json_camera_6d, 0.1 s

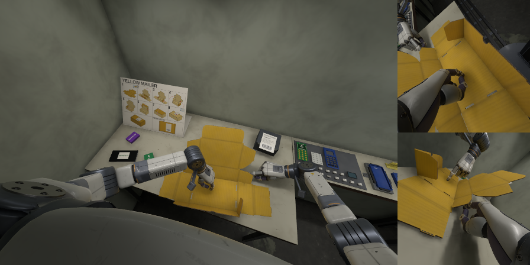R 312 234 804, -33 50 80, -90 -43 -11, 0, tips 33 78 95, 29 110 122, 5 40 64, -10 37 58, -22 38 55. L 6 247 755, -36 53 77, -92 -34 -19, 0, tips 32 -78 95, 29 -110 121, 5 -40 64, -10 -38 58, -22 -38 54. Head 18 52. Camera 1642, 0 -62 -79
{"right": {"position": [0.312, 0.234, 0.804], "rotation": [-0.288, 0.755, -0.589, -0.898, -0.427, -0.108], "gripper": 0.000, "thumb": [0.033, 0.078, 0.095], "index": [0.029, 0.110, 0.122], "middle": [0.005, 0.040, 0.064], "ring": [-0.010, 0.037, 0.058], "little": [-0.022, 0.038, 0.055]}, "left": {"position": [0.006, 0.247, 0.755], "rotation": [-0.158, 0.777, -0.610, -0.921, -0.339, -0.193], "gripper": 0.000, "thumb": [0.032, -0.078, 0.095], "index": [0.029, -0.110, 0.121], "middle": [0.005, -0.040, 0.064], "ring": [-0.010, -0.038, 0.058], "little": [-0.022, -0.038, 0.054]}, "head": [0.315, 0.909]}

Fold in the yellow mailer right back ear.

{"right": {"position": [0.303, 0.247, 0.784], "rotation": [-0.237, 0.763, -0.602, -0.905, -0.399, -0.149], "gripper": 0.000, "thumb": [0.033, 0.078, 0.094], "index": [0.029, 0.111, 0.121], "middle": [0.005, 0.040, 0.065], "ring": [-0.010, 0.037, 0.059], "little": [-0.022, 0.037, 0.055]}, "left": {"position": [0.003, 0.251, 0.759], "rotation": [-0.162, 0.775, -0.611, -0.908, -0.359, -0.215], "gripper": 0.000, "thumb": [0.032, -0.078, 0.095], "index": [0.030, -0.109, 0.122], "middle": [0.005, -0.040, 0.064], "ring": [-0.010, -0.038, 0.058], "little": [-0.022, -0.038, 0.054]}, "head": [0.316, 0.908]}
